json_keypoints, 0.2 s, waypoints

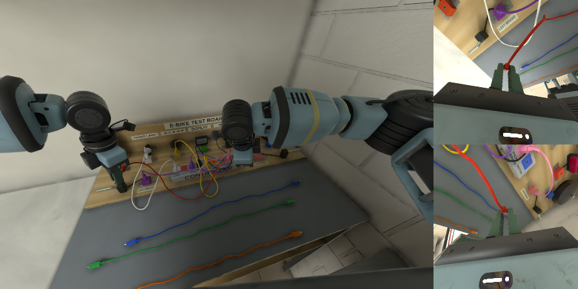R 470 -136 164, 26 -32 -91, 92 -19 33, 12. L 419 270 174, -6 12 -99, -60 -80 -6, 12. Base. Head -4 40. Camera 136 -6 522, 76 -5 -64, -7 -100 0
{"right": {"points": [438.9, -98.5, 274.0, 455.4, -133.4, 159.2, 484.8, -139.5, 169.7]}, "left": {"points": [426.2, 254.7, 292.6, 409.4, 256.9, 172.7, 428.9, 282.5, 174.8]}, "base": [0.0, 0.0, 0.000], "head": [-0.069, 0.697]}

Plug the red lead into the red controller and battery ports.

{"right": {"points": [449.8, -66.4, 280.4, 473.9, -89.8, 164.8, 491.8, -96.3, 171.6]}, "left": {"points": [442.9, 283.5, 299.8, 440.6, 282.7, 179.4, 452.4, 299.1, 180.8]}, "base": [-0.1, 0.0, 0.000], "head": [-0.071, 0.695]}
